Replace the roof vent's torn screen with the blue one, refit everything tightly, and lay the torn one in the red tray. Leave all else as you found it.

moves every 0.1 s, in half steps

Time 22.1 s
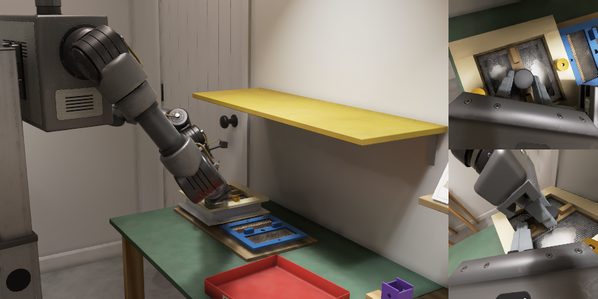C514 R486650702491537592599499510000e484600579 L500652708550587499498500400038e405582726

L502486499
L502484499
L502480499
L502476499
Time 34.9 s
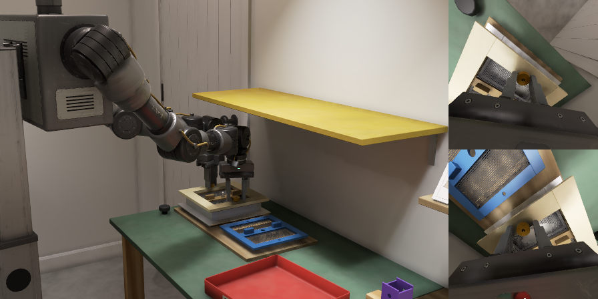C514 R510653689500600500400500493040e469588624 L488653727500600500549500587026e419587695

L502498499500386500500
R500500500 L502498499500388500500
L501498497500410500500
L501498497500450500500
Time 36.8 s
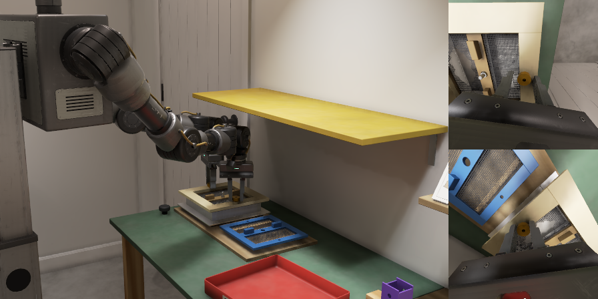C514 R510653689500600500400500500026e468588624 L488653727500600500472500596041e424583693

R500500500500494500500 L500498500500508500500
R500500500500456500500 L500498500500542500500
R500500500500414500500 L500500500500582500500
R498500501500386500500e514496496 L498502501500608500500
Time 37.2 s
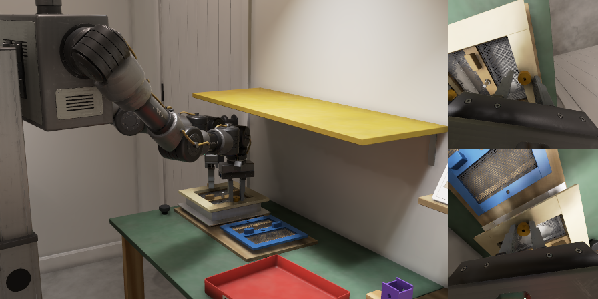C514 R510653689500600500406500466026e470588623 L489653727500600500505500600041e422585693

R498500501500378500500 L498500501500614500500
R498500501500376500500 L498498501499616498500
R498500501500378500500 L498500501500614500500
R498500501500380500500 L498500501500612500500
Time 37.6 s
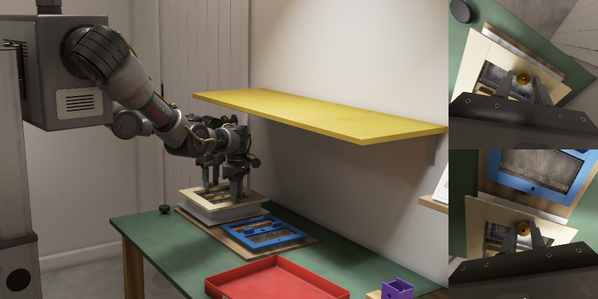C514 R511653689501600500459500409026e474585623 L488653727500600500573500569041e418588696

R498500501500378500500 L500500500500614500500
R497500499498378501500 L500498500499614498500
R497500499498386501500e528466511 L500500500499614498500
R499500498498424501500 L500498500500614500500
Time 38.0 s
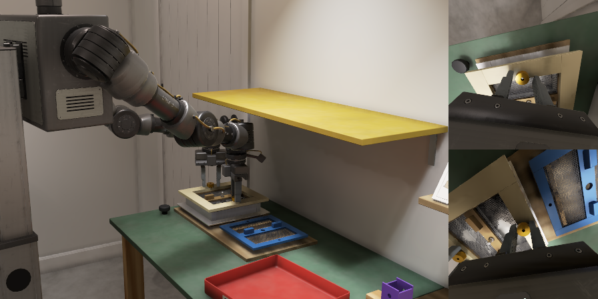C514 R510653689500600500535500406026e480579625 L488653727500600500600500500041e416588700

R499500498498466501500 L498500501500614500500e505488518
L500498500498614501500
L499500498498612501500
L502498499500614500500
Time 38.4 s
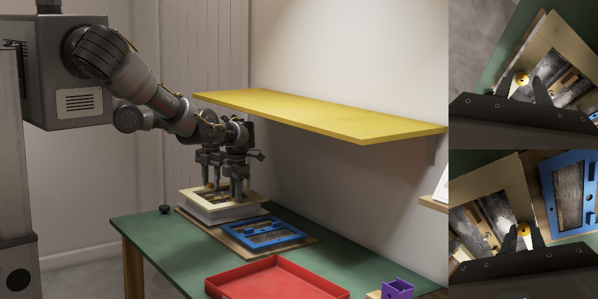C514 R510653689500600500542500409026e481577626 L488653727500600500573500431041e418584704

L499500498500614500500e510476527
L500498500500612500500
L500498500500606500500
L500498500500572500500
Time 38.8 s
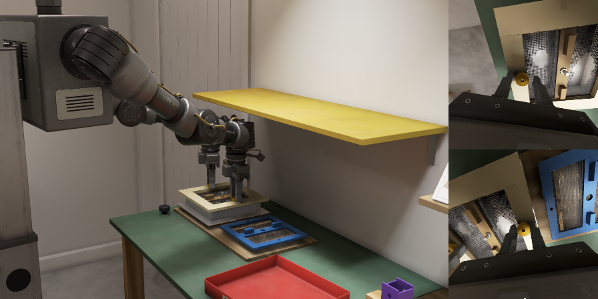C514 R510653689500600500542500409026e481578626 L488653727500600501517501401041e420579709

L500500500498532501500
L499500498
hold
hold
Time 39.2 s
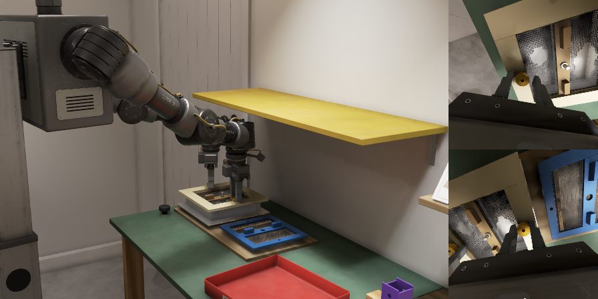C514 R510653689500600500542500409026e481578626 L488653727500600500502500400041e421577711

R498500497500502500515 L500500500500500500460
hold
hold
R503498501500500500500
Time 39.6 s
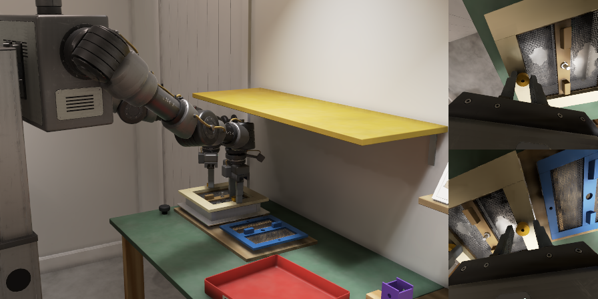C514 R510653689500600500541500409041e481578625 L488653727500600500502500400026e421577711

R501498502
hold
R500498500500524500500 L500498500499476498500
R500500500500566500500 L500498500499436498500e485528484
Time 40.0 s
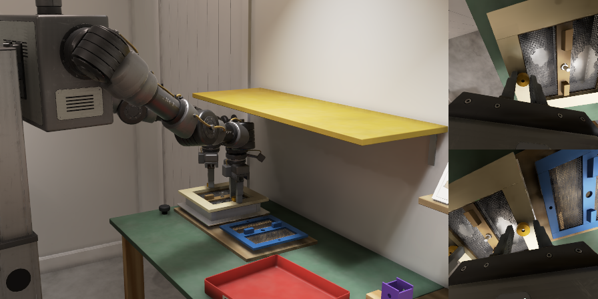C514 R510653689500600500533500406041e481578625 L488653727500600500511500401026e421577710

R500500500500604500500 L500498500500402500500
R497500499500620500500 L499498498500388500500
R499498498500622500500 L501498497500384500500
R499500498500620500500 L501498497500386500500
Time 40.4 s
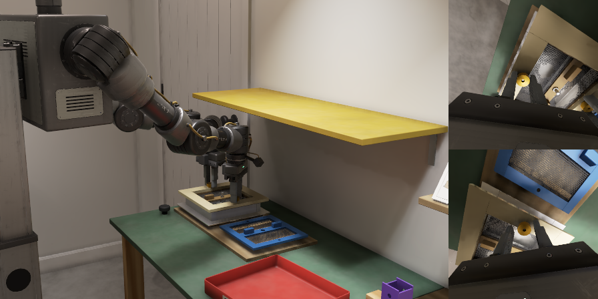C514 R510653689500600500458500409041e476584624 L488653727500600500574500433026e418583706

R499500498499620498500 L501498497500386500500
R499500498499622498500 L501498497502384499500
R500500500499620498500 L502498496502384499500
R499500498500620500500 L502498496500384500500
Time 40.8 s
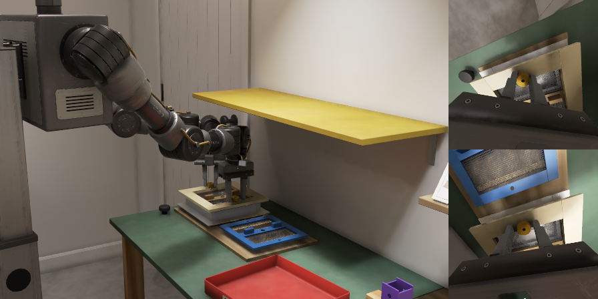C514 R510653689500600500409500458041e470588623 L488653728500600501600500492026e416587701

R500500500500596500500 L504498495500386500500
R502500499500554500500 L502498496500384500500
R502500499 L503498498500386500500
L503498498499384498500
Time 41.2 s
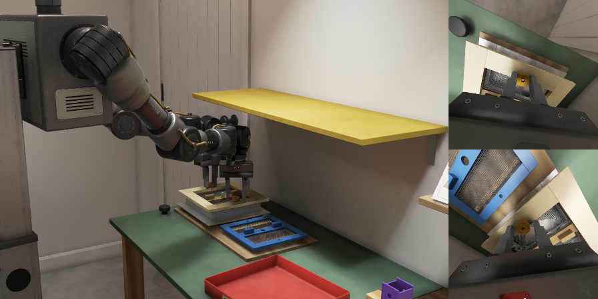C514 R510653689500600500400500500041e468588624 L488653727499600500578500563026e417588698

L505498497499384498500e519488478
L503498498500386500500
R500500500500500500500 L504498500500384500500
L504498500500384500500
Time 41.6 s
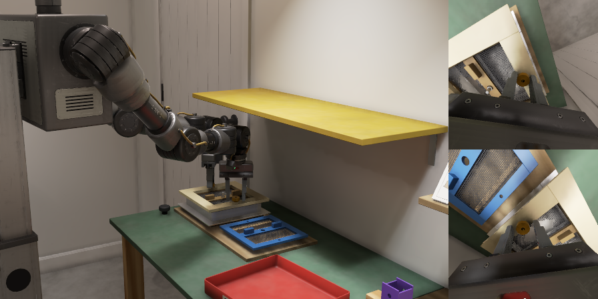C514 R510653689500600500400500500041e468588624 L488653727500600500504500600026e421586694

L504500500500408500500
L503500501500446500500
hold
hold
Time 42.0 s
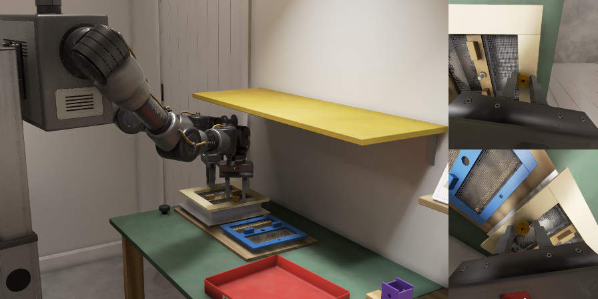C514 R510653689500600500400500500041e468588624 L488653727500600500472500596026e423583693

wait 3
R501502502
hold
R501500502
hold
hold
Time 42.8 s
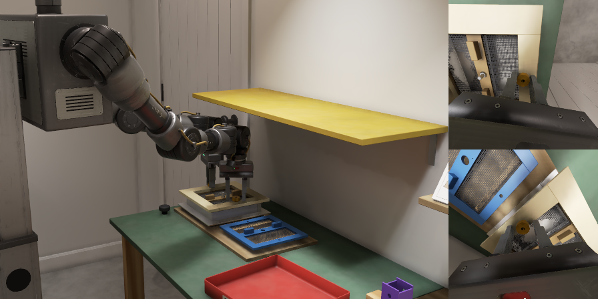C514 R510653689500600500400500500041e469588624 L488653727500600500472500596025e423583693

R500500500500500500460 L501500502500502500516
hold
hold
hold
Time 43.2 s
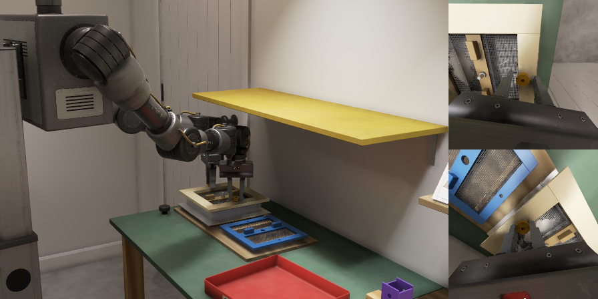C514 R510653689500600500400500500026e468588624 L488653727500600500472500596041e423583693

hold
hold
R500500500500478500500 L502498499500522500500
R500500500500440500500 L502498499500562500500
R500500500500408500500 L500500500500596500500
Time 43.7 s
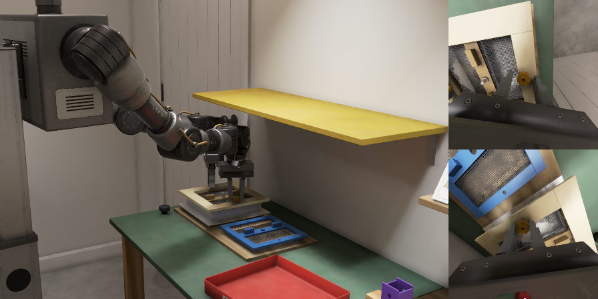C514 R510653689500600500403500477026e469588624 L489653727500600500496500600041e423584693

R501500502500394500500 L498502501500612500500
R503500501500390500500e518490498 L498500501499614498500
R503500501500390500500 L500500500499614498500
R503500501500390500500 L499502503500612500500
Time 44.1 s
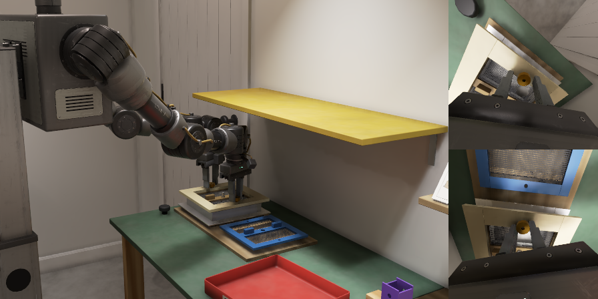C514 R510653689500600500442500419026e472586624 L488653727500600500566500575041e418588696

R503500501500390500500 L501502502500614500500
R503500501500390500500 L501500502500612500500
R503500501500390500500 L500500500500614500500
R502500503500412500500 L502500499500612500500e500496514
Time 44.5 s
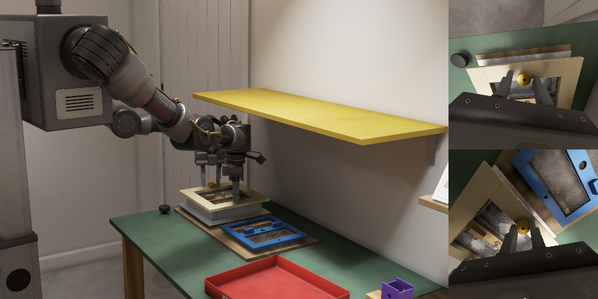C514 R510653689500600500501500400026e478581624 L488653727500600501598500519041e417588700

R502500503500450500500 L500502500498612501500
L501502502498614501500
L501500502500614500500
L501500502499614498500e506480525
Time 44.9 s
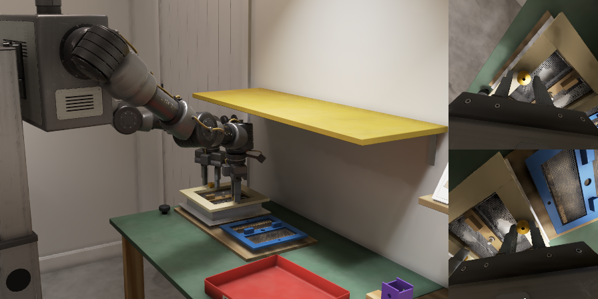C514 R510653689500600500523500403026e480579625 L488653727500600501579501439041e417585704

L500500500498614501500
L501500502498614501500
L500500500500614500500
L500500500500590500500e511476521
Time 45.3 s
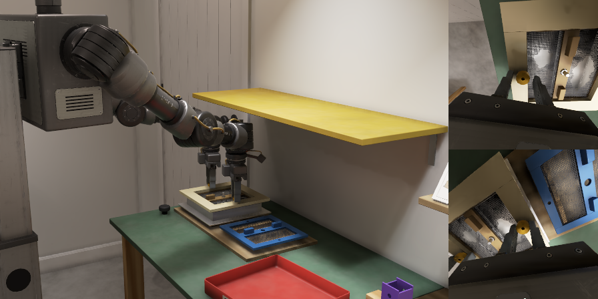C514 R510653689500600500523500403026e480579625 L488653727500600501524501403041e420579709

L500500500500550500500
L500500500
hold
hold
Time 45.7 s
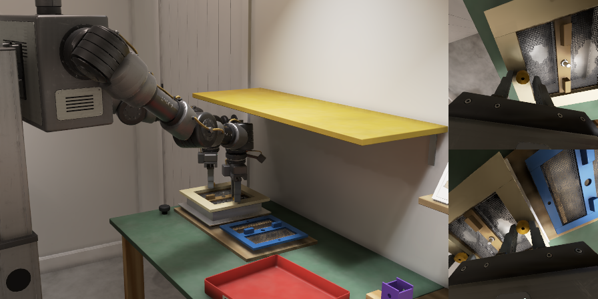C514 R510653689500600500523500403026e480579625 L488653727500600501502501400041e420578710

R499500503500500500515 L501500502498500501460
hold
hold
R500500500
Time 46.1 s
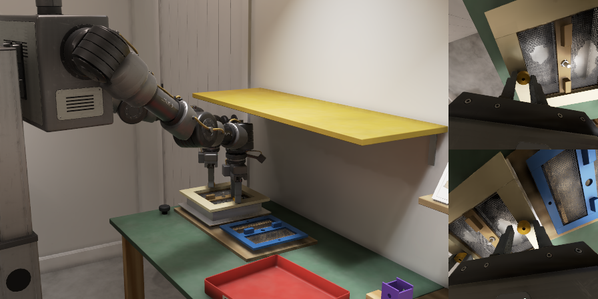C514 R510653689500600500523500403041e480579625 L488653727500600500502500400026e421577711

hold
hold
R500500500500508500500 L499500498500492500500
R500500500500540500500 L499500498500458500500
R500500500500578500500 L499500498500418500500
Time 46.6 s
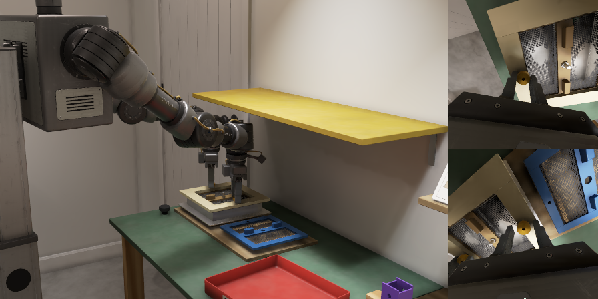C514 R510653689500600500519500402041e479580625 L488653727500600500506500400026e421578710

R500500500500602500500 L499500498500392500500e482538471
R499500498500608500500 L499500498502384499500
R499500498500610500500 L500500500502384499500
R497500499499608498500 L500500500500384500500
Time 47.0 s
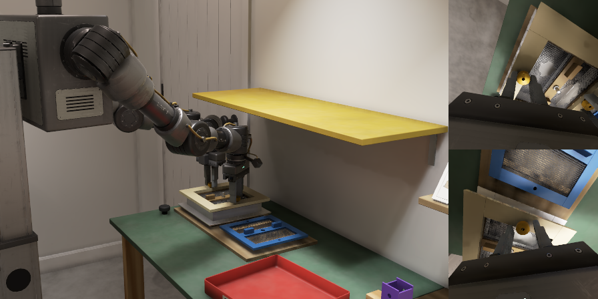C514 R510653689500600500448500415041e474585624 L489653727500600500574500432026e418584705

R498498501499608498500 L498500501500384500500
R500500500499608498500 L498500501500384500500
R500500500500608500500 L497500499500384500500
R498500501500602500500 L497500499500384500500
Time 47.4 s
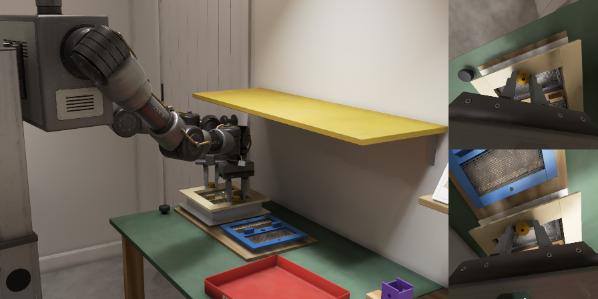C514 R510653689500600500408500462041e470588624 L489653727500600500600500492026e417587700

R498498501500570500500 L497500499500384500500
L497500499500384500500
L497500499500384500500
R500500500 L499500498500386500500e515494479
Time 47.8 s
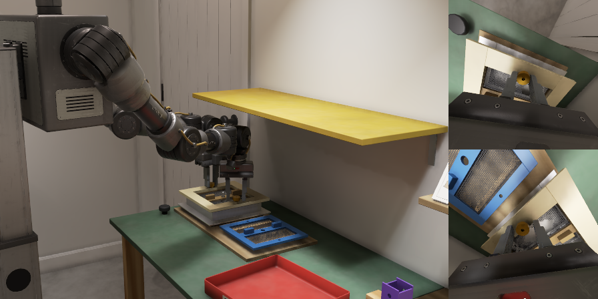C514 R510653689499600500400499501041e468588624 L489653727499600500571500570026e418588697

L499500498500386500500
L499500498500386500500
L499500498500386500500
L499500498500392500500
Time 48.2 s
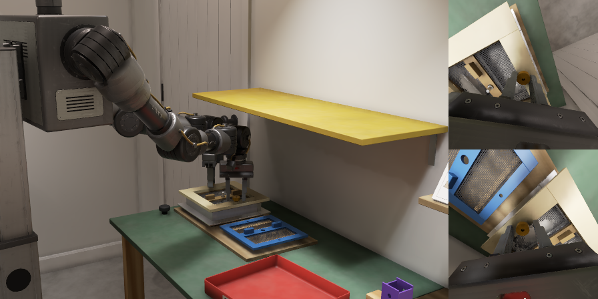C514 R510653689499600500400499500041e469588624 L488653727500600500504500600026e421585694

L499500498500428500500
L498500497500466500500
hold
hold
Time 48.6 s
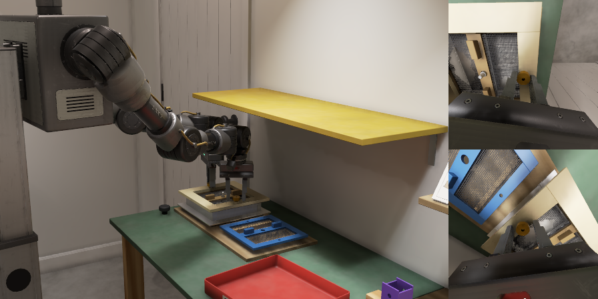C514 R510653689499600500400499500041e469588624 L488653727500600500472500596026e423584693

hold
hold
hold
R499498498
hold
hold
hold
L500498500500500500500
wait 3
R499500498500500500460 L499500498500500500515
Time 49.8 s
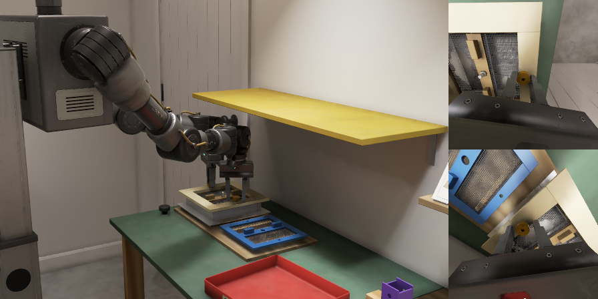C514 R510653689499600500400499500041e468588624 L488653727500600500471500596026e423584693

hold
hold
L500498500
hold
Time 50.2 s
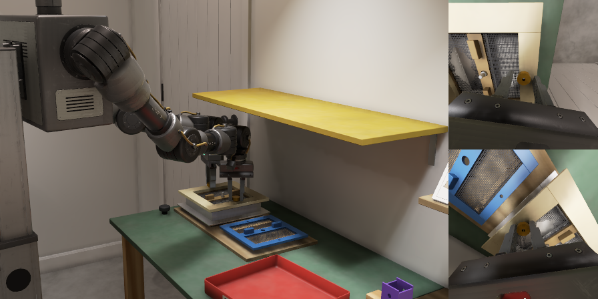C514 R510653689500600500400500500026e468589624 L488653727500600499471500596041e423584693

hold
R498500501500484500500 L500500500500518500500
R498500501500442500500 L500502500500556500500
R498500501500404500500 L499502498500592500500
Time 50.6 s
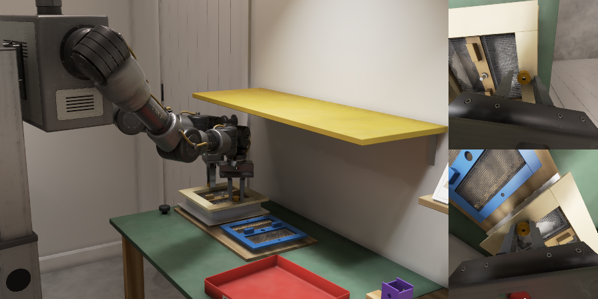C514 R510653689500600500401500487025e469588624 L489652727500600500484500599041e423584693

R498500501500382500500 L497502499500610500500
R498500501500378500500 L500500500500616500500
R498500501500378500500 L500500500499616498500
R500500500500380500500 L498500501499614498500
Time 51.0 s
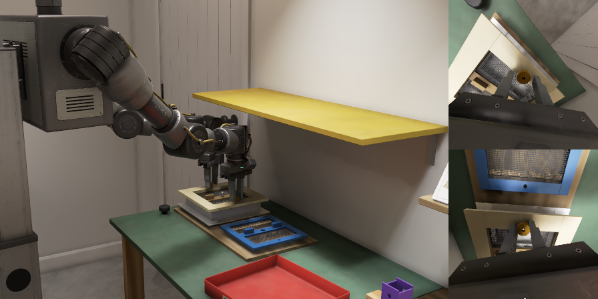C514 R510653689500600500432500427025e474586624 L489653727499600500547500588041e419588696

R499500498500380500500 L498500501499614498500
R499500498500380500500 L500500500500612500500
R499500498500380500500e529468508 L500500500500612500500
R499500498500396500500 L499498498500612500500
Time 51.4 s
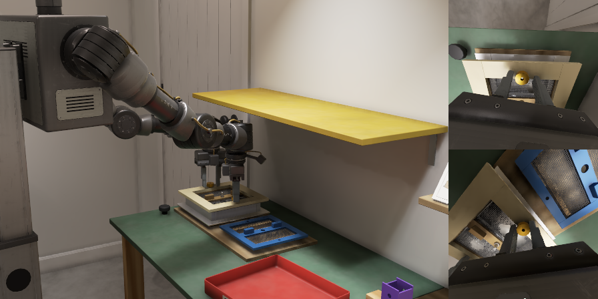C514 R510653689500600500515500401025e480579625 L488653727499600500597500523041e417588700

R499500498500436500500 L497498499500614500500
L500500500500614500500e503488519
L500500500499614498500
L502498499498614501500
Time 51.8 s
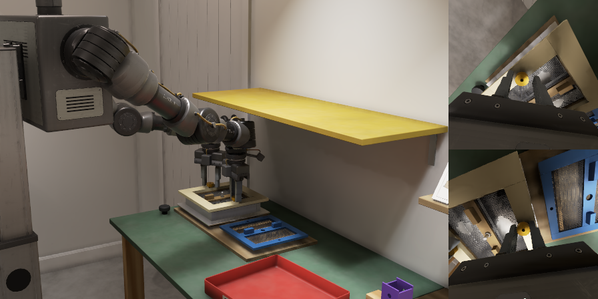C514 R510653689500600500542500409025e482577626 L488653727500600501586500450041e417586703

L500498500500614500500
L500498500500612500500
L497500499500612500500e512470526
L499498498498598501500
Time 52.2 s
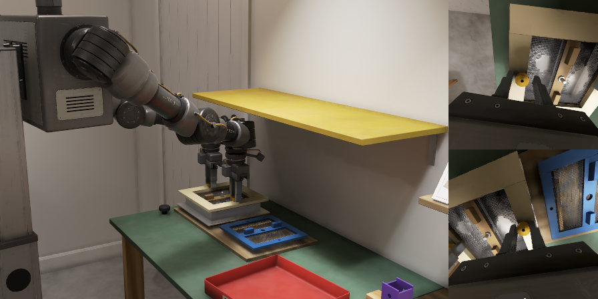C514 R510653689500600500542500409025e482577626 L488653727500600501529501404041e419580709

L499498498498560501500
R501500497
hold
hold
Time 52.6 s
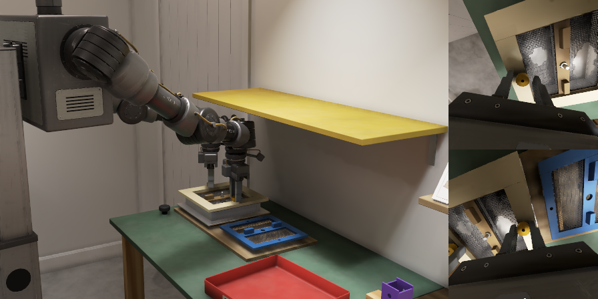C514 R510653689500600500542500409025e482577626 L488653727500600500502500400041e421577711

R499500498500500500500
hold
hold
hold
R500500500500502500516 L499500498500500500460
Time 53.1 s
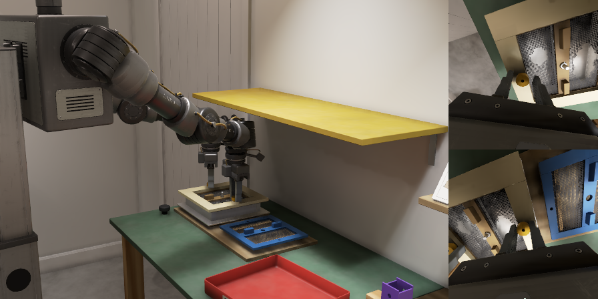C514 R510653689500600500543500410025e482577626 L488653727500600500503500400041e421577711

hold
hold
R500498500
R500498500 L500500500
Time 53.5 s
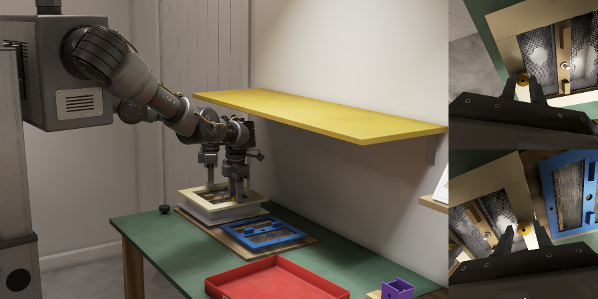C514 R510653689500600500543500410041e482577626 L488653727500600500503500400026e421577711

hold
R500500500500512500500 L500500500500490500500
R502500499500552500500 L500500500500454500500
R502500499500592500500 L500500500500416500500
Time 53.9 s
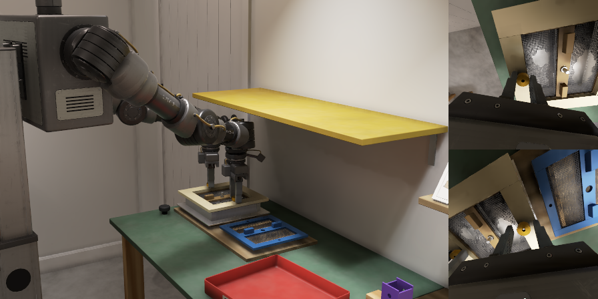C514 R510653689500600500524500403041e481578626 L488653727500600500520500402026e420578710

R499500498500614500500 L500500500500392500500
R499500498500622500500 L502500499500384500500
R500500500500620500500 L502500499502386499500e484536468
R502500499500620500500 L501500497502386499500
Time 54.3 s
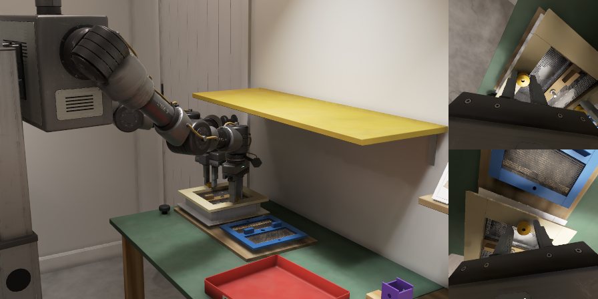C514 R510653689500600500448500415041e476584624 L488653727500600500581501441026e418584706

R500500500500620500500 L502500496500386500500
R500500500499622498500 L502500496500382500500
R500500500499622498500 L502500496500382500500
R500500500499610498500 L502500496500384500500
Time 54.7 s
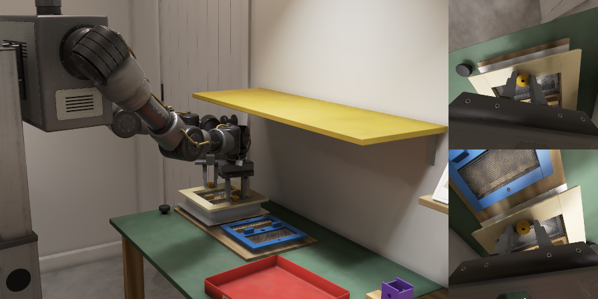C514 R510653689500600500402500478041e471588624 L488653727499600500599501513025e417588701

R500500500500572500500 L504500495500384500500
L504500495500384500500
L505500497500384500500
L505500497500386500500
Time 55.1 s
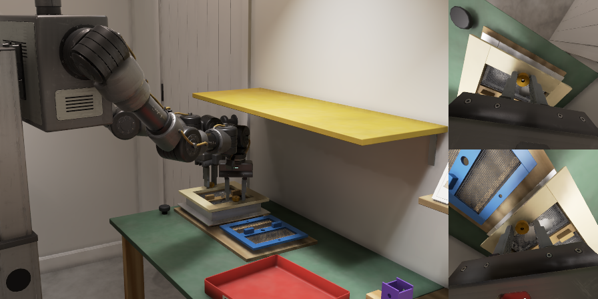C514 R510653689500600500400500500041e469588624 L488653727499600500563501577025e417588697

L503500498500384500500
L503500498500384500500e520484480
L504500500502384499500
L504500500502394499500
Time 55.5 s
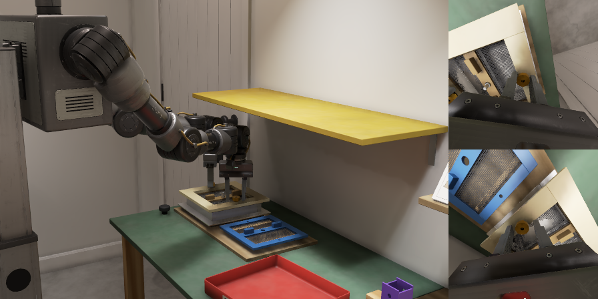C514 R510653689500600500400500500041e469588624 L488653727499600500494500600025e421586694

L503500501500432500500
L503500501500468500500
hold
hold
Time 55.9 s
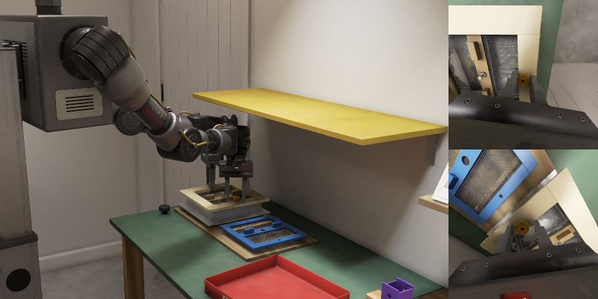C514 R510653689500600500400500500041e469588624 L488653727499600500472500596025e423584693

hold
hold
R503502501
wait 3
L500500500
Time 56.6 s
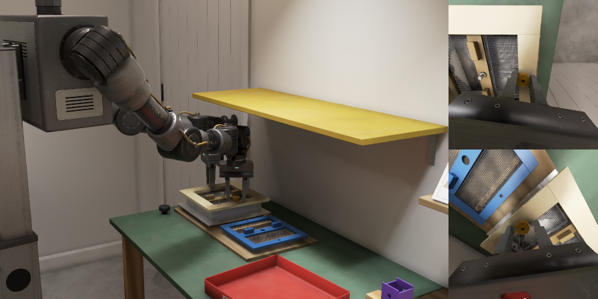C514 R510653689500600500400500500041e469588624 L488653727499600500472500596025e423584693

hold
hold
hold
R500500500500500500460 L500500500500500500516
hold
